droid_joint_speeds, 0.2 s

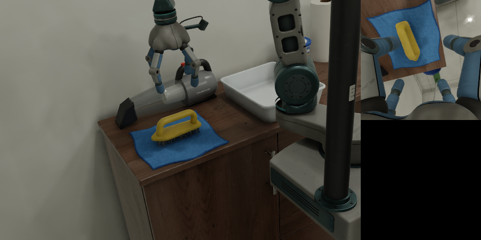R joints -17 -39 1 92 -4 88 -59, 398 318 225, -1 0 -100, -47 88 0, 106, tips 0 -61 157, 64 0 158, 0 64 158, -64 0 158. Torso joints 490. Camera -618 726 694, 81 -32 -48, -43 -89 -13

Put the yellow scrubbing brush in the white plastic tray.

[0.30, -0.05, 0.23, 0.16, 0.06, -0.42, -1.01, 0.47, 0.000, 0.041, 0.000, -0.036, 0.000, 0.000, 0.000, -0.036, 0.000, 0.036, 0.000, 0.000, 0.000]
